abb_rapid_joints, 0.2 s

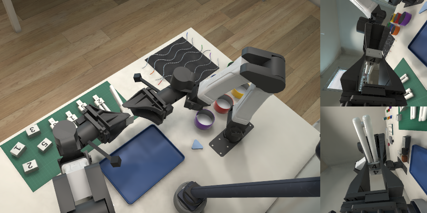R joints 34 -2 156 -66 37 -85, 316 7 182, 5 100 3, -5 3 -100, 31. L joints 20 1 149 -59 22 92, 280 36 185, 4 -100 -1, -5 0 -100, 39. Camera -43 332 965, 32 -44 -84, -68 -73 12
T_ROB_R: MoveAbsJ [34.3,-2.3,155.6,-65.7,36.9,-85.4], vmax, fine, tool0;
T_ROB_R: g_MoveTo 31.4;
T_ROB_L: MoveAbsJ [19.8,1.3,149.3,-59.5,22.3,92.1], vmax, fine, tool0;
T_ROB_L: g_MoveTo 39.4;

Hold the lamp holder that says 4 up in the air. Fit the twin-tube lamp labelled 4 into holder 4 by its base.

T_ROB_R: MoveAbsJ [34.3,-2.3,155.6,-65.8,37.0,-85.3], vmax, fine, tool0;
T_ROB_R: g_MoveTo 21.4;
T_ROB_L: g_MoveTo 29.4;
